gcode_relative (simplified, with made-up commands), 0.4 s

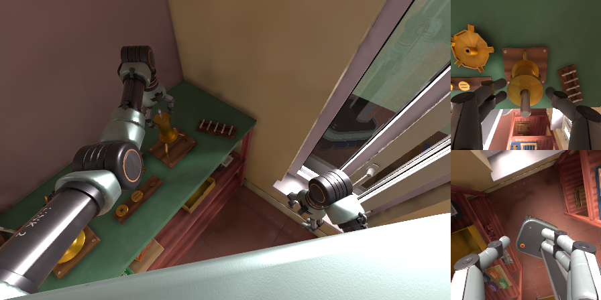R 261 -286 85, 1 -1 -100, -91 -41 0, 51, tips 0 -35 146, 12 33 146, -12 34 147. L 659 130 199, 0 -1 -100, 62 -79 0, 63, tips 0 41 145, 12 -39 146, -12 -39 146. Base. Camera 122 -13 770, 53 -9 -84, -17 -99 0

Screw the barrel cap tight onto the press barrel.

T1 G91 G1 X0.0 Y0.0 Z0.0 A0.0 B0.0 C0.0 S51.6
T2 G91 G1 X0.5 Y0.7 Z0.3 A0.1 B0.0 C27.2 S52.7
T2 M100 (thumb) 0.0 -5.2 0.0
T2 M100 (index) 0.0 4.8 0.0
T2 M100 (middle) 0.0 5.8 0.0
